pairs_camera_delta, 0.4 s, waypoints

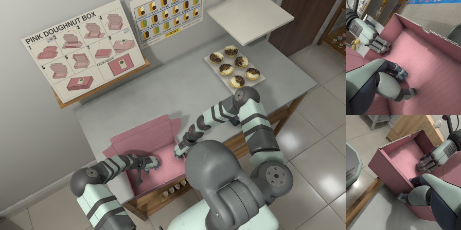R 56 203 1232, 19 45 88, -90 44 -3, 1, tips 13 42 103, 18 55 104, 3 56 103, -10 56 102. L -106 271 1206, -8 56 82, -86 37 -34, 30, tips 13 -18 105, 18 -61 105, 4 -60 105, -11 -61 102. Base. Camera 1987, -7 -50 -86

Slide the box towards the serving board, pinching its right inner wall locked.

R: position x=+21 y=-29 z=+18 rotation rx=+0.0 ry=+0.6 rz=-0.1 grip=-1 thumb thumb_x=+3 thumb_y=+24 thumb_z=-14 index index_x=+0 index_y=-12 index_z=-3 middle middle_x=+1 middle_y=-3 middle_z=-1 ring ring_x=+0 ring_y=-3 ring_z=-1 | L: position x=+21 y=-22 z=+15 rotation rx=-1.1 ry=-3.2 rz=-5.1 grip=+2 thumb thumb_x=+0 thumb_y=+0 thumb_z=+0 index index_x=+0 index_y=-2 index_z=+0 middle middle_x=+0 middle_y=-1 middle_z=+1 ring ring_x=+0 ring_y=+1 ring_z=+1 | base forward=+0 left=+0 turn_left=+0.1
